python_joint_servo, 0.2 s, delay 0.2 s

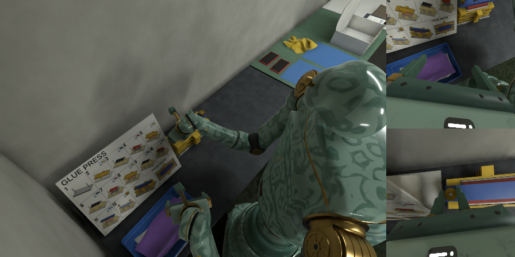R joints 24 -9 -7 98 123 111 -11, 540 -204 111, 46 -20 -87, -40 -92 0, 27. L joints 28 36 -28 130 91 -103 24, 400 109 214, 27 -57 -78, -90 -44 1, 110. Torso joints 383. Base. Camera 315 383 992, 13 -59 -80, -98 -21 0
right.servo_j([0.418, -0.148, -0.114, 1.718, 2.144, 1.945, -0.191])
right.gripper.move(0.027)
left.servo_j([0.480, 0.620, -0.480, 2.274, 1.597, -1.806, 0.411])
left.gripper.move(0.110)
torso.move(0.383)
base.move(0.000, 0.000, 0.000)

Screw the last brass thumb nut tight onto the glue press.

right.servo_j([0.418, -0.152, -0.115, 1.719, 2.133, 1.951, -0.185])
right.gripper.move(0.040)
